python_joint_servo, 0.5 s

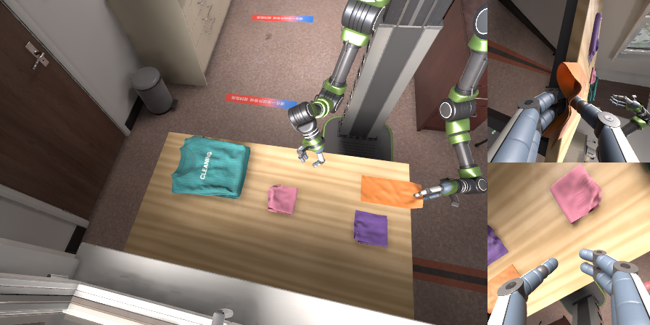R joints 25 14 120 48 -109 118, 526 -333 953, 21 0 -98, -50 -86 -10, 32, tips 0 -25 145, 12 24 146, -12 24 146. L joints 22 9 61 109 -99 72, 539 151 786, 32 -89 -33, 11 -31 94, 0, tips 0 7 147, 12 -8 148, -12 -6 148. Torso joints 568. Base. Camera 1071 -378 2022, -41 -19 -89, -20 97 -11
right.servo_j([0.443, 0.246, 2.087, 0.843, -1.908, 2.060])
right.gripper.move(0.032)
right.move_thumb(0.000, -0.025, 0.145)
right.move_index(0.012, 0.024, 0.146)
right.move_middle(-0.012, 0.024, 0.146)
left.servo_j([0.378, 0.164, 1.058, 1.898, -1.725, 1.252])
left.gripper.move(0.000)
left.move_thumb(0.000, 0.007, 0.147)
left.move_index(0.012, -0.008, 0.148)
left.move_middle(-0.012, -0.006, 0.148)
torso.move(0.568)
base.move(0.000, 0.000, 0.000)

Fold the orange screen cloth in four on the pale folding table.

left.servo_j([0.377, 0.160, 1.078, 1.887, -1.720, 1.262])
left.move_thumb(0.000, -0.014, 0.136)
left.move_index(0.012, 0.007, 0.141)
left.move_middle(-0.012, 0.010, 0.140)
